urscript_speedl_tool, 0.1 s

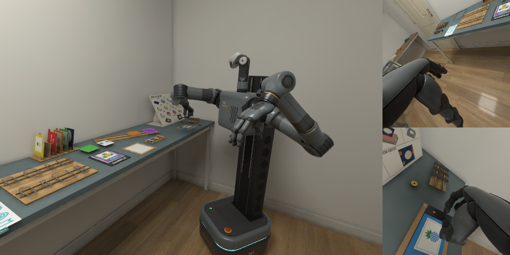R -20 381 1673, 1 100 -4, 59 3 81, 6, tips 17 30 108, 25 60 109, 6 44 66, -13 41 59. L 203 211 633, 0 100 0, 91 0 41, 96, tips 17 13 122, 29 -106 123, 6 -107 125, -18 -107 121. Base. Camera 1257, 1 27 96, 100 -3 0

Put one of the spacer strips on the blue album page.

speedl(in_tool([-0.070, -0.182, 0.032, 0.07, -0.02, 0.21]), a=5) # right
rq_move(255) # right
set_thumb([0.000, 0.000, 0.000]) # right
set_index([0.000, 0.000, 0.000]) # right
set_middle([0.000, 0.000, 0.000]) # right
set_ring([0.000, 0.000, 0.000]) # right
speedl(in_tool([0.000, 0.000, 0.000, 0.00, 0.00, 0.00]), a=5) # left
rq_move(0) # left
set_thumb([0.000, 0.000, 0.000]) # left
set_index([0.000, 0.000, 0.000]) # left
set_middle([0.000, 0.000, 0.000]) # left
set_ring([0.000, 0.000, 0.000]) # left
set_base([0.000, 0.000, 0.00])
